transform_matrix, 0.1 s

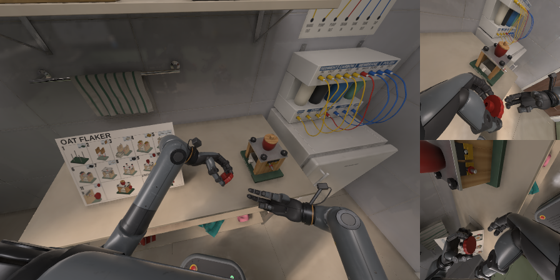R 362 -119 152, 4 96 29, 36 26 -90, 80, tips 17 -1 124, 28 95 125, 6 95 125, -13 40 66. L 401 -1 170, -50 -70 -51, -86 32 40, 49, tips 17 -12 124, 26 -77 125, 6 -78 124, -14 -43 57. Base. Camera 129 12 649, 68 11 -73, 16 -99 0
right matrix: 0.933 0.358 0.042 0.362 -0.142 0.256 0.956 -0.119 0.332 -0.898 0.289 0.152; gripper: 0.080; thumb: 0.017 -0.001 0.124; index: 0.028 0.095 0.125; middle: 0.006 0.095 0.125; ring: -0.013 0.040 0.066
left matrix: 0.116 -0.860 -0.497 0.401 -0.636 0.320 -0.702 -0.001 0.763 0.398 -0.509 0.170; gripper: 0.049; thumb: 0.017 -0.012 0.124; index: 0.026 -0.077 0.125; middle: 0.006 -0.078 0.124; ring: -0.014 -0.043 0.057
base: 0.000 0.000 0.000

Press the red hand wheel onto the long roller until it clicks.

right matrix: 0.940 0.329 0.085 0.367 -0.207 0.357 0.911 -0.072 0.269 -0.874 0.404 0.144; ring: -0.013 0.040 0.067
left matrix: 0.116 -0.860 -0.497 0.401 -0.635 0.321 -0.703 0.000 0.764 0.396 -0.509 0.170; gripper: 0.034; thumb: 0.020 -0.042 0.118; index: 0.025 -0.062 0.122; middle: 0.006 -0.063 0.121; ring: -0.013 -0.043 0.057
